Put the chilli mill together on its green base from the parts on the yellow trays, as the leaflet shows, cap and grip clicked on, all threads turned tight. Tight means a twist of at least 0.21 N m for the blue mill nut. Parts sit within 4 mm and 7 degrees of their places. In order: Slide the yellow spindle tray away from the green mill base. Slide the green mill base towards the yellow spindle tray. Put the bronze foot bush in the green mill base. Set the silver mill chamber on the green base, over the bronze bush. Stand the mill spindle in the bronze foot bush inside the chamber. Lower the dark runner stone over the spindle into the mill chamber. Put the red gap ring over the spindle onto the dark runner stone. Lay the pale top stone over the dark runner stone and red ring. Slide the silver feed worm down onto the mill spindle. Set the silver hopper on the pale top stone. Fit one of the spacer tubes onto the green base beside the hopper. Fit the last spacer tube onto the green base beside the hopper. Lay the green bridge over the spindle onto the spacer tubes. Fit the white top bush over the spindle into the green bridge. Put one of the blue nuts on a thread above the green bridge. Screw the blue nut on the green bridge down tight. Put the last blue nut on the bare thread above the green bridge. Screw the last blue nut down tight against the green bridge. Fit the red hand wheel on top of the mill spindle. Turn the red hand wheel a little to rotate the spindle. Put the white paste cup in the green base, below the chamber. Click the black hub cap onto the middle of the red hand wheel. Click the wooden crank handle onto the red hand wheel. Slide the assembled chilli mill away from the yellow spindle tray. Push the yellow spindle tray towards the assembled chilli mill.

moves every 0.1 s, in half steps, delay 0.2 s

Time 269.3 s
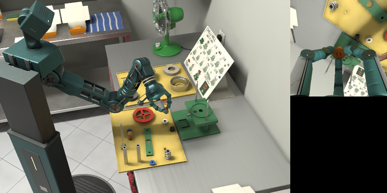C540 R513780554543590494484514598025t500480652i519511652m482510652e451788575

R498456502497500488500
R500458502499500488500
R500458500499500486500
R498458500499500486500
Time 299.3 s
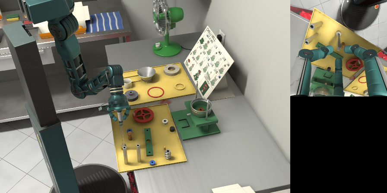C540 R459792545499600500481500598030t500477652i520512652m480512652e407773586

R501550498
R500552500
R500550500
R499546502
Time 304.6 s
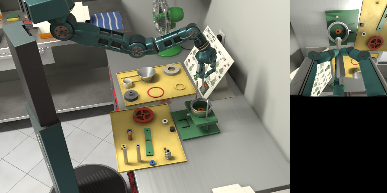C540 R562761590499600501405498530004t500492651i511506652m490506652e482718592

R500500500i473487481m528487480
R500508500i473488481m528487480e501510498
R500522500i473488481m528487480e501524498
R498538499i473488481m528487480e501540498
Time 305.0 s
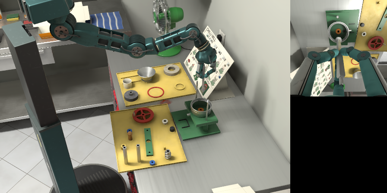C540 R562761590499600501405499530004t500492651i511506652m490506652e482719592

R500548500t500515491i473488481m528487480e498546499
R500554500i473488481m528487480e498550499
R500552500i473488481m528487480e498548499
R498548499i473488480m528487479e498546499
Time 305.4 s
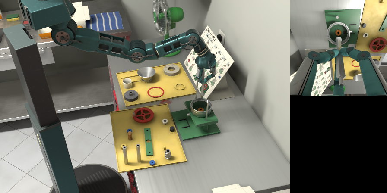C540 R562771590499600501405499530004t500492651i511506652m490506652e482728592

R500540500i473488480m528487479e500542500
R500540500i473488480m528487479e500544500
R500542500i473488480m528487479e500546500
R498540499i473488480m528487479e500546500
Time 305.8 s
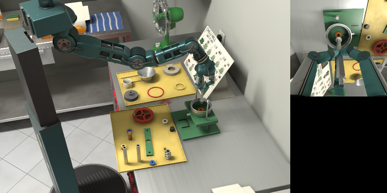C540 R562780590499600501405499530004t500492651i510506652m490506652e482737592

R500530500i473488480m528487479e503538499
R500514500i473489480m528487479
Ri473489480m528488479
Ri472489480m528488479
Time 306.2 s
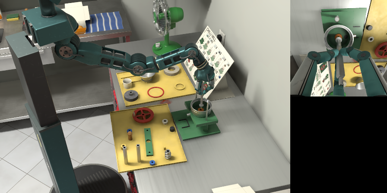C540 R562787590499600501405499530004t500492651i510506651m490506652e482745592

Ri473489480m528488479
Ri472489480m528488479
Ri472489480m529488479
R499508502502502501500i472489480m529488479
R501516503503504503500i472489480m529488479
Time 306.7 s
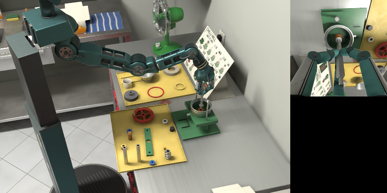C540 R562787590499600501405499530004t500492651i510506651m490506652e482745592

R502520501501504503500i472489480m529488479
R500516500i472489480m529488479
R500512500500502500500i472489480m529488479
Ri472489480m529488479
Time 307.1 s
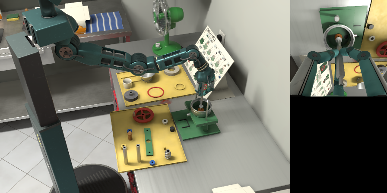C540 R563790590498600502405497532004t500492651i510506651m490506652e482744592

Ri472489480m529488479
Rt500514492i472489480m529488479
Ri472489480m529488479
R498504499i472489480m529488479
R499510502i472489480m529488479
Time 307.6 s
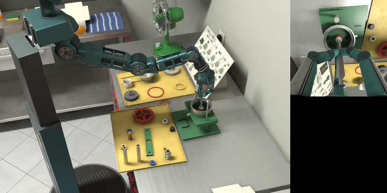C540 R563791590498600502406497533004t500492651i510506651m490506652e482744592

R499516502i472489480m529488479
R500516500t500512493i476489483m525489483
R498512499t500505497i489496494m511495494
Rt500499500i500500501m500500501
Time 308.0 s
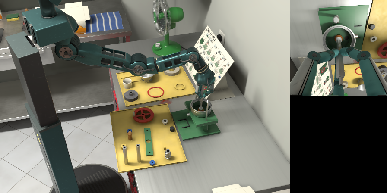C540 R563794590498600502406497533004t500492651i510506651m490506652e482745592

Rt500499500i501500500m499500500
Rt500498500i501501500m499501500
Rt500498500i501501499m499501499
Rt500495500i503502499m497502499
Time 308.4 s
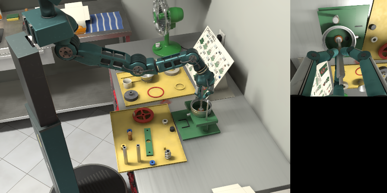C540 R562794590498600502406497533009t500490651i512507652m488507653e482745592

Rt500490501i508505500m492505499
Rt500491501
Ri504502501m495503501
Rt500497501
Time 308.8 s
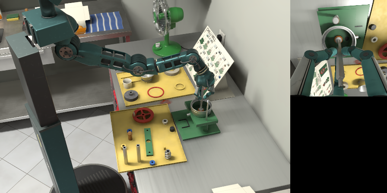C540 R562795590497600502406497533021t500482652i517510652m484510652e482745592

Rt500499500
Rt500499500
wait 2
R500476500
R500450500
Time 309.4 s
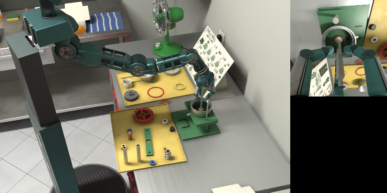C540 R562795590498600502406497533028t500478652i519511652m480512653e482745592

R502420501
R497408501t500497500i502501500m498501500
R491398514t500492500i507504500m494504500
R478412529500498500500
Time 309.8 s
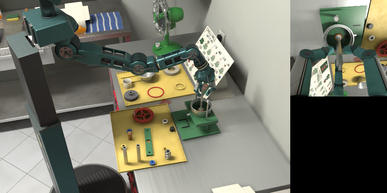C540 R563783590498600502406497533028t500478652i519511652m480512653e483740592

R462454553500494500500
R446500573499492502500
R436532583499492502500
R435542582499492502500
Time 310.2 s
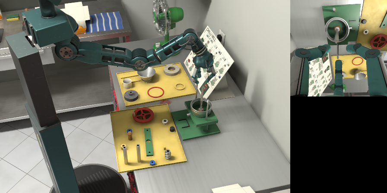C540 R557769598499600502405498530043t500470653i526515652m474515653e482744598

R432546577499492502500
R429544572500492500500
R425546567500492500500
R423546566499492502500
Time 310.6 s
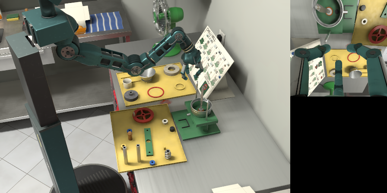C540 R543777614498600501403498525044t500470652i526515653m474515653e473759606

R422546564499492502500
R421546559500492500500
R418548554500492500500
R415548551500492500500
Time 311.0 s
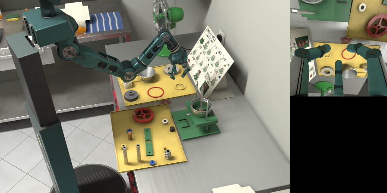C540 R528787627499600501402499519044t500470652i526515653m474515653e461771612

R412548546499492502500
R411548544499492502500
R412548540500492500500
R410550535500490500500
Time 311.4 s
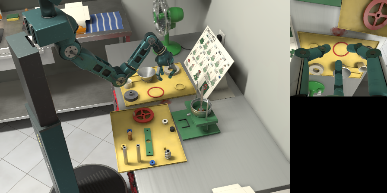C540 R510797638499600501401499514044t500470652i526515653m474515653e447782615

R407550530500490500500
R406550525499490502500
R406552521499492502500
R407552515500492500500
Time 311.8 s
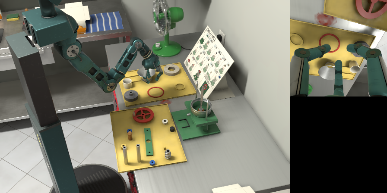C540 R491807645500600500400500507044t500470652i526515653m474515653e431791613

R407552509500490500500
R413550504500490500500
R434548503
R460540500499496502500
